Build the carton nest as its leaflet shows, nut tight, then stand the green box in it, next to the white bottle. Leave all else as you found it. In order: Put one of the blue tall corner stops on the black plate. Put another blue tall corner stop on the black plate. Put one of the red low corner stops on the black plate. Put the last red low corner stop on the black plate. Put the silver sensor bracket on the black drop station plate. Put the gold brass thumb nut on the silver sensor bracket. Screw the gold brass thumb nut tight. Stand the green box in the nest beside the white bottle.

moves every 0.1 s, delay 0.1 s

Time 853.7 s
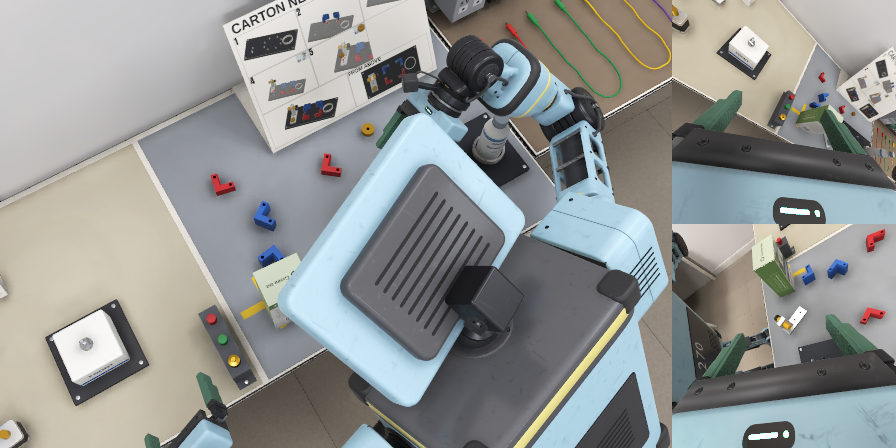C567 R526773388448567447452529583110e611789423 L442762284463565567563465569110e459783195

hold
B500501499
B501504496
B501509492
B502513488
B503517485
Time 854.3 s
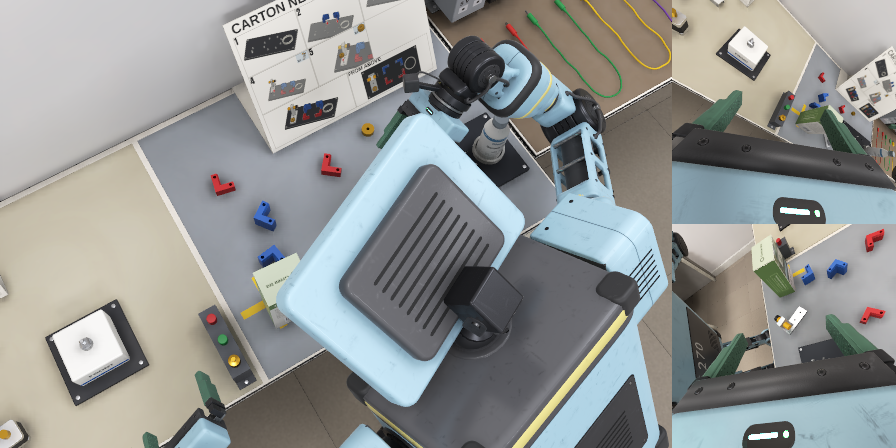C567 R526773388447566447453529583110e611789422 L441762284464565567564465568110e457783195

B503521481
B504525478
B504528475
B505531472
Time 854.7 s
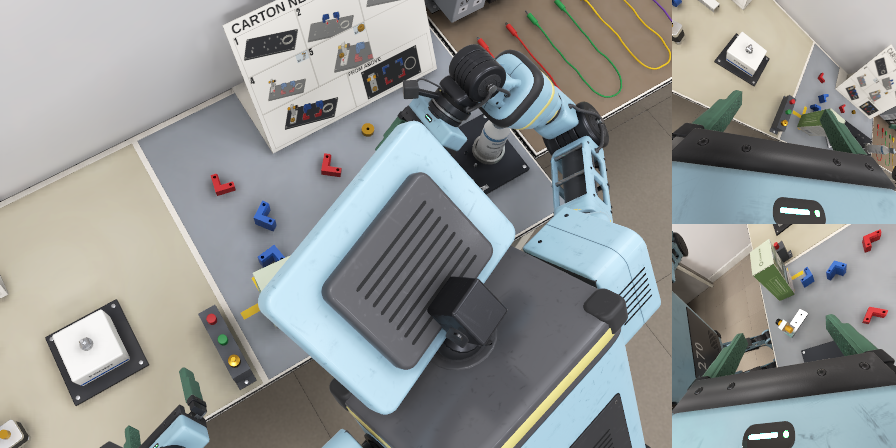C567 R524773385444566450458529586110e611789414 L434762286468565569568465564110e445783196

B506533470
B506534469
B506536467
B506537466
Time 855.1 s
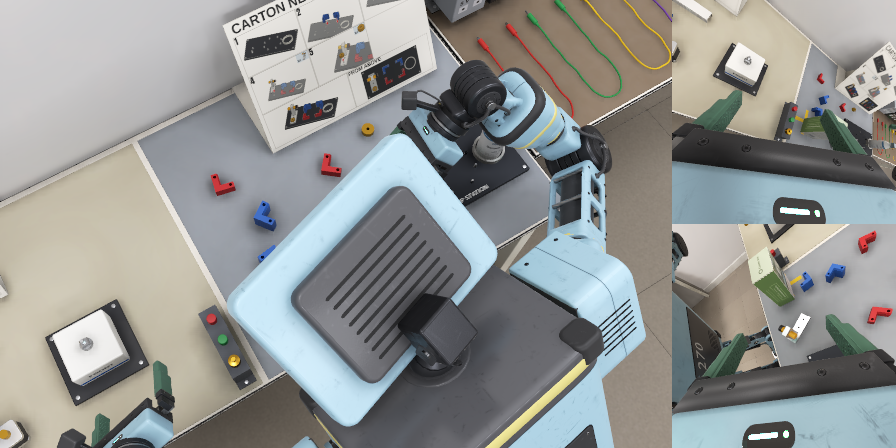C567 R522773380440567455466529589110e611789401 L423762290474565572573465558110e426783199

B506538465
B506538466
B507538466
B507536467
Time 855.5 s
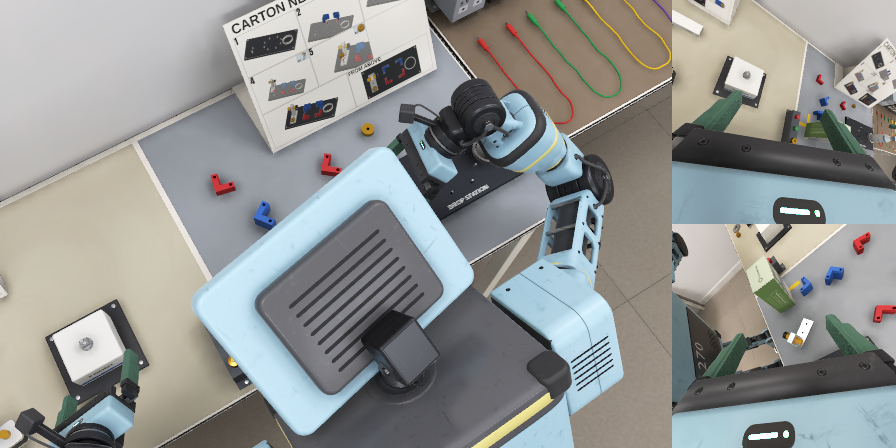C567 R519773374436567462475529592110e610789387 L411762295482565574579465550110e405783205

B506534468
B505533470
B505531472
B504528475
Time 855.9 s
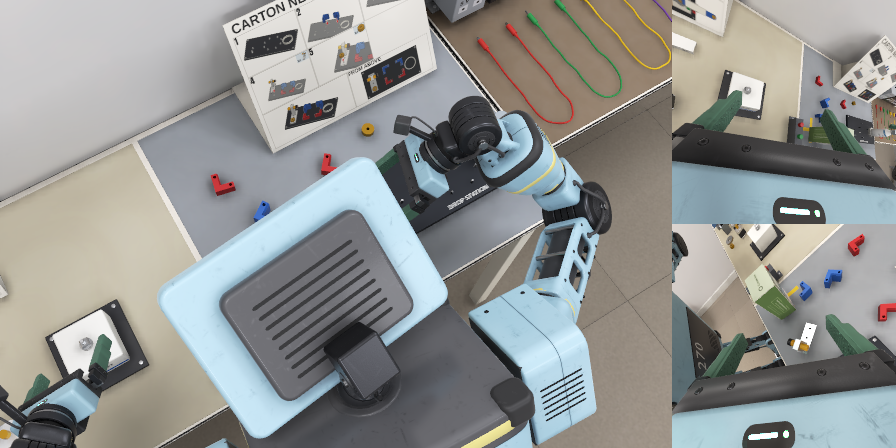C567 R516773371433567468483529594110e607789373 L402762301488565575583465543110e385783212

B504524478
B503520481
B503517485
B502513488
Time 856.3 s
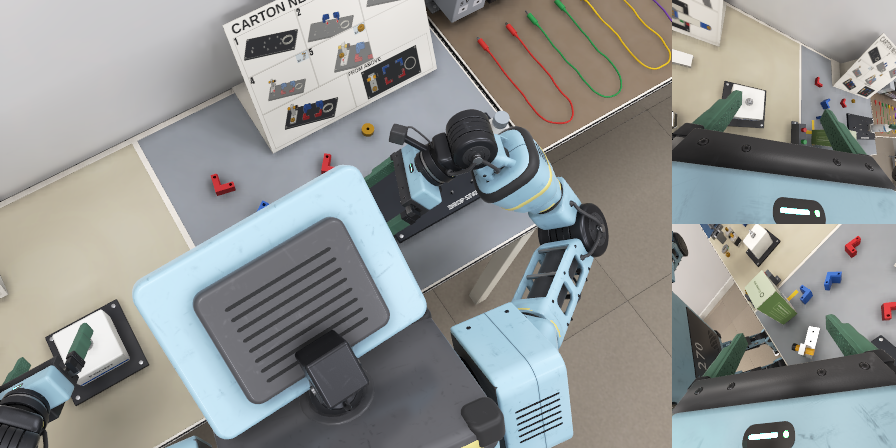C567 R513773367430567473491529595110e605789364 L394762306494565576586465536110e372783218

B501509492
B500504496
hold
hold
